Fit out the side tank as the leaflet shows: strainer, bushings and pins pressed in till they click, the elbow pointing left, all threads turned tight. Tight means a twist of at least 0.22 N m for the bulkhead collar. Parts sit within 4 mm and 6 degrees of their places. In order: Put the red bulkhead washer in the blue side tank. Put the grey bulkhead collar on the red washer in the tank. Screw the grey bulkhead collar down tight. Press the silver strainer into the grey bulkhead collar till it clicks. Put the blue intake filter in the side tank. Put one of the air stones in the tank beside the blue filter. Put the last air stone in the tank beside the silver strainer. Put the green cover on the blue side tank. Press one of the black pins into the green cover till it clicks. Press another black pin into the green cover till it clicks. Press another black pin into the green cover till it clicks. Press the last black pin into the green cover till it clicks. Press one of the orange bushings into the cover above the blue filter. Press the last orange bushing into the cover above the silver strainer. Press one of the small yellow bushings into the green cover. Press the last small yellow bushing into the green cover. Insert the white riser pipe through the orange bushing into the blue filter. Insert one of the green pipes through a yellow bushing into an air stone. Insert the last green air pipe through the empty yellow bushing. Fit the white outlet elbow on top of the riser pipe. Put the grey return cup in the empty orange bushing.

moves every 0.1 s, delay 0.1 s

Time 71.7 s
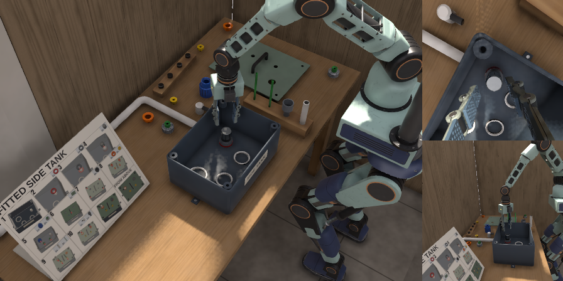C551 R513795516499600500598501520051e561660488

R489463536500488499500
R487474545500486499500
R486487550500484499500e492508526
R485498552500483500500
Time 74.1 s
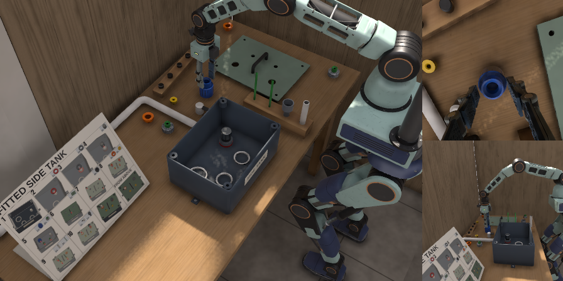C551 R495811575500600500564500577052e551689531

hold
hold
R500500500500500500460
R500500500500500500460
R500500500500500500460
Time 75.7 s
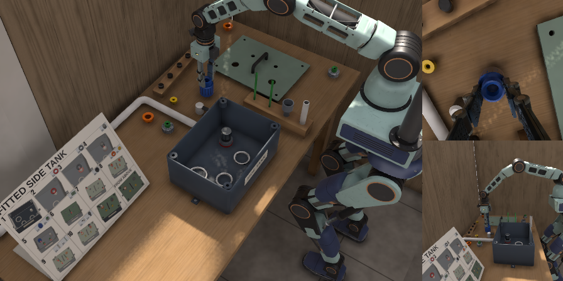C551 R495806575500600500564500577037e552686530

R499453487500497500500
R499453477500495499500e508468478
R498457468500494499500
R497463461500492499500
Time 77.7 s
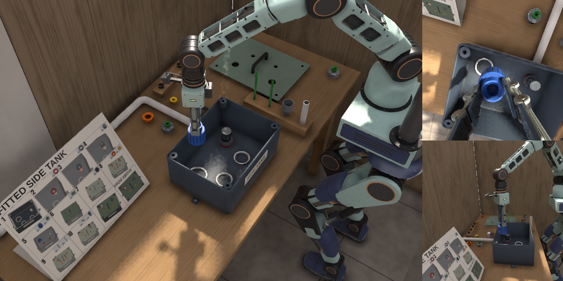C551 R489773482500600500504500600037e565657484

R499543486499497500500
R500537494
R500524499
R501512500
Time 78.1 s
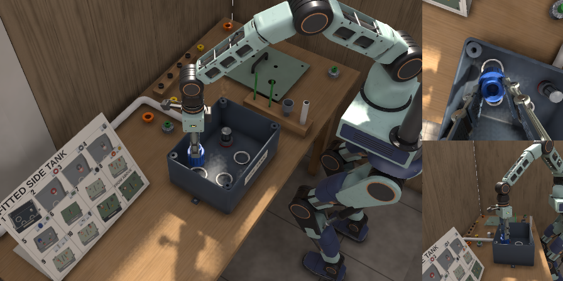C551 R489791477501600500500500600037e557667481

R500503500
hold
hold
R500511500
R500523500
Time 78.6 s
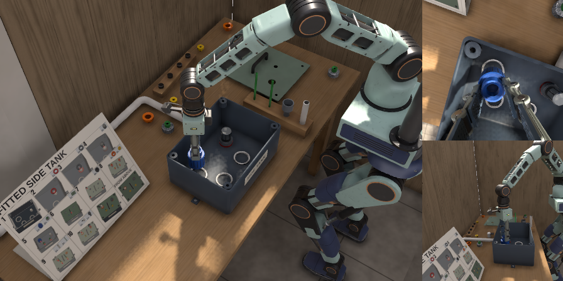C551 R489792477500600499500501600037e557667481

R500530501
R500530501
R500525500
R500519499
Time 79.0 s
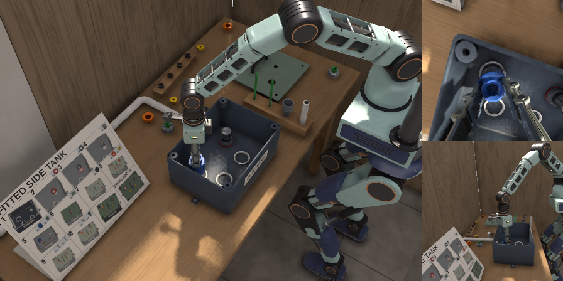C551 R489803477501600500500500600037e553674481

R500513500
R500511500
R500506500
hold
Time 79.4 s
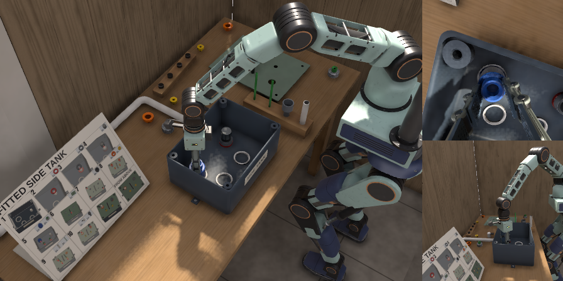C551 R489810477501600499500501600037e551679480

hold
R500502500500500500514
hold
hold
hold
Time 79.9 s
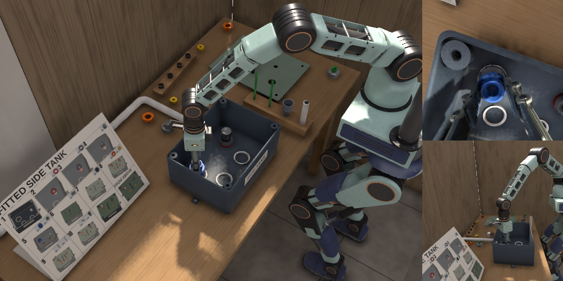C551 R488811477501600499500501600046e550679480

R501500500
hold
hold
hold
R500487500
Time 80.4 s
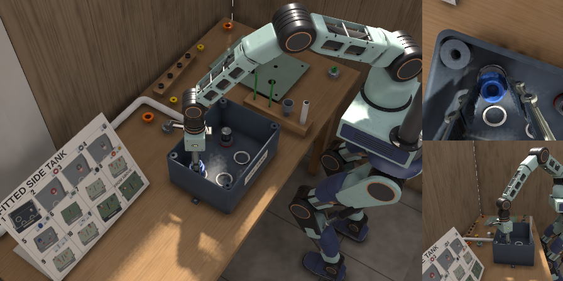C551 R489811477500600499500501600051e550679480

R499472500
R498458502e514475498
R497453506501500500492
R493453515
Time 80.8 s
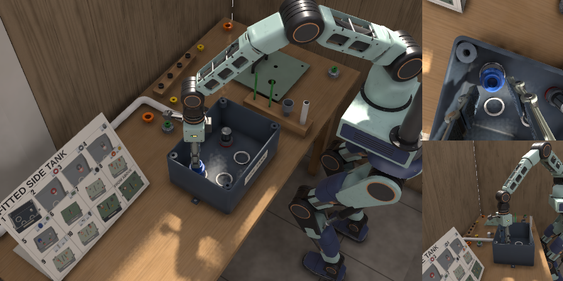C551 R488795478500600500500500600051e556669480

R487458525500500501500
R481470536500500502500
R477481542500500502500
R476496545500500502500
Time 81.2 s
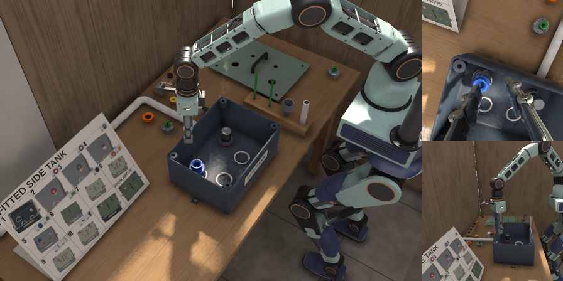C551 R482782489497600500500500600043e558664486

R475506547500500502500
R476516545500500503500
R477523542500500503500
R479529539500500503500
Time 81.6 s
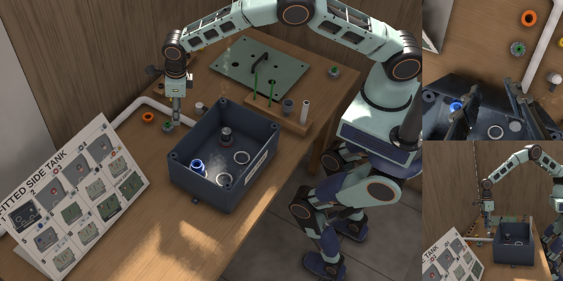C551 R471785509494600500500500600043e552672497

R480534537500500503500
R482537532500500503500
R485537527
R490530519500500502500
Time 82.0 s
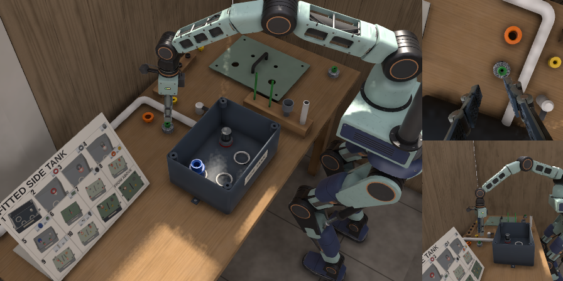C551 R462802525492600499500501600043e544691509

R493522512
R496511505
hold
hold
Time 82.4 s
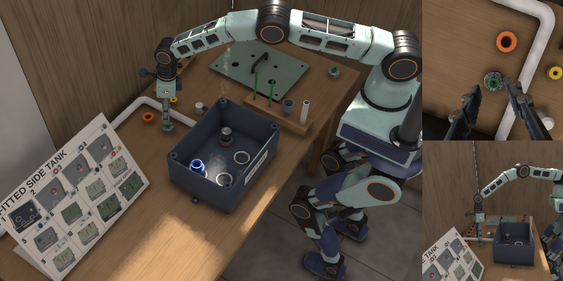C551 R461808529491600499500501600043e543698511

hold
R500508500500500501492
R500516501
R500520501
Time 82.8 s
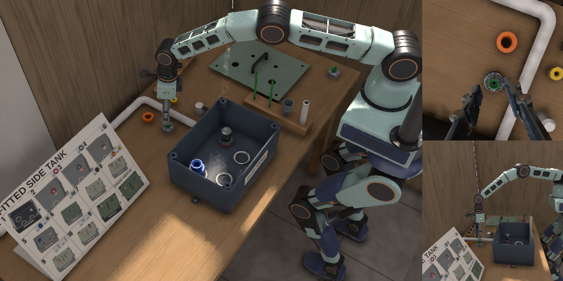C551 R461810529490599499500501600036e543698511

R500519500
R500516500
R500513500
R499507500
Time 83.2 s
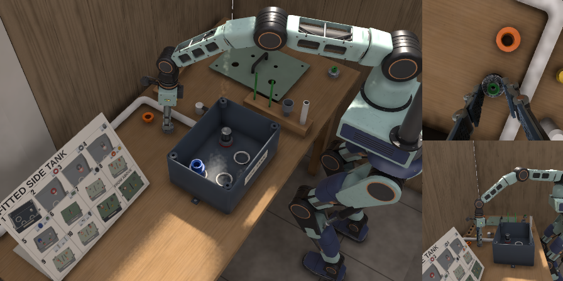C551 R461818529490599499500501600035e542704512

hold
hold
R501499500501500500465
hold
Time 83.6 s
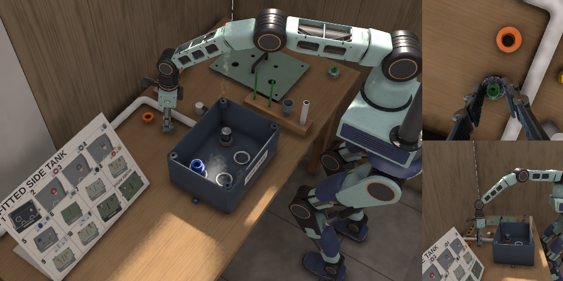C551 R461819529489599499500501600035e542705512

R500500500
hold
hold
hold
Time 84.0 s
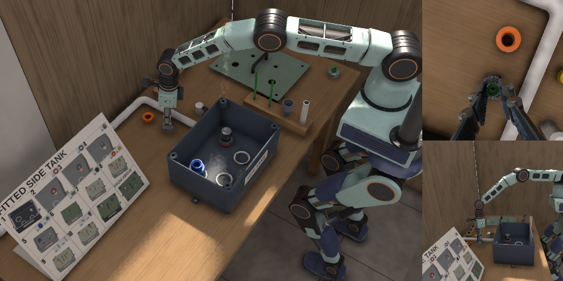C551 R461819529490599500500500600021e542705512

hold
hold
R500488500
R501473499
R502458496
